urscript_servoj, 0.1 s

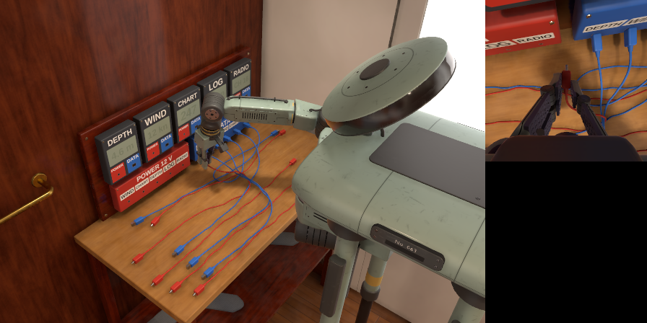R joints 69 100 -84 104 92 -84 45, 754 -150 889, 24 -5 -97, -17 -99 1, 14. Torso joints 614. Base. Camera -122 740 1832, 50 -62 -61, -78 -63 0
servoj([1.2116, 1.7535, -1.4687, 1.8135, 1.5976, -1.4574, 0.7879])
rq_move(225)
set_torso([0.614])
set_base([0.000, 0.000, 0.0000])

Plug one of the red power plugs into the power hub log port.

servoj([1.1386, 1.7319, -1.4831, 1.8343, 1.5825, -1.4286, 0.7421])
rq_move(255)
set_base([0.000, 0.000, -0.0001])
